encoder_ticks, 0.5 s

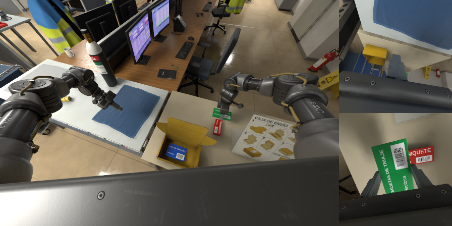R joints 73 37 -108 68 -67 -9 56, 533 -418 111, -6 -17 -98, -92 39 -1, 69. L joints 75 28 -104 40 -72 47 -8, 570 282 192, -23 -60 -77, 94 -35 0, 0. Torso joints 929. Base. Head -4 57. Camera 120 -5 811, 54 -4 -84, -8 -100 0
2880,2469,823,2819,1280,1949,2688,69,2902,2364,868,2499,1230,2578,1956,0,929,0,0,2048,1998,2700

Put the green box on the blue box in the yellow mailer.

2832,2592,838,3181,1293,1809,2891,59,2901,2363,868,2498,1230,2577,1955,0,930,0,0,2048,1998,2700
